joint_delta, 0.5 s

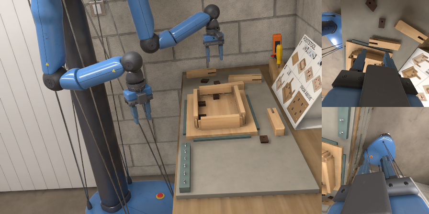R joints -20 -18 124 0 -106 50, 306 -134 167, 0 0 -100, -50 -87 0, 40. L joints 46 -1 113 0 -113 79, 316 461 196, 0 0 -100, 82 58 0, 52. Torso joints 831. Base. Camera 1050 -967 753, -55 71 -44, 82 56 -13

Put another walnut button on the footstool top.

R501500500500500499500 L613540278496682428500 B500500500
